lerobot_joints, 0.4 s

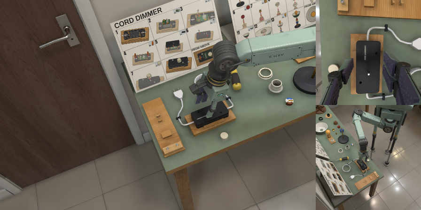R joints 93 109 -85 117 -72 71 -20, 643 -199 107, 23 9 -97, 70 -71 10, 53. Torso joints 583. Base. Camera 437 365 966, 35 -48 -80, -91 -40 -15
{"j1.pos": 92.5, "j2.pos": 109.0, "j3.pos": -85.2, "j4.pos": 117.1, "j5.pos": -71.8, "j6.pos": 71.3, "j7.pos": -20.3, "grip.pos": 45, "t1.pos": 582.9, "forward.pos": 0.0, "left.pos": 0.0, "turn_left.pos": 0.0}

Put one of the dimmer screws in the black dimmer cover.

{"j1.pos": 75.7, "j2.pos": 106.8, "j3.pos": -86.1, "j4.pos": 117.4, "j5.pos": -83.5, "j6.pos": 76.3, "j7.pos": -7.4, "grip.pos": 16, "t1.pos": 582.8, "forward.pos": 0.0, "left.pos": 0.0, "turn_left.pos": 0.0}
